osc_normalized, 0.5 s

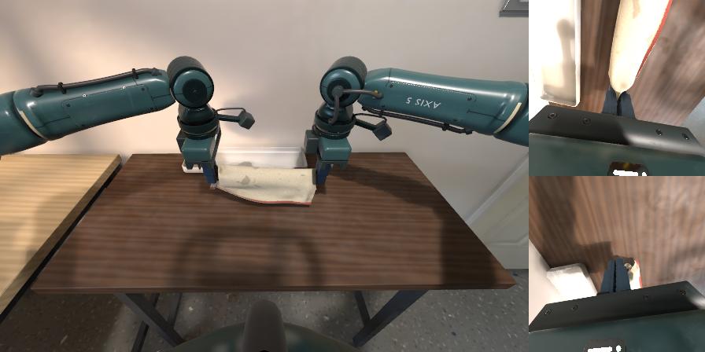R 481 -124 69, 6 0 -100, -100 0 -6, 2. L 483 117 69, 8 1 -100, -100 2 -8, 4. Base. Head 0 41. Camera 114 0 392, 75 0 -66, 0 -100 0

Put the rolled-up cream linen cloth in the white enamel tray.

[0.522, 0.139, 0.076, 0.011, -0.133, 0.014, 1.00, 0.504, 0.136, 0.069, -0.001, -0.139, 0.010, 1.00, 0.000, 0.000, 0.000, 0.000, 0.000]
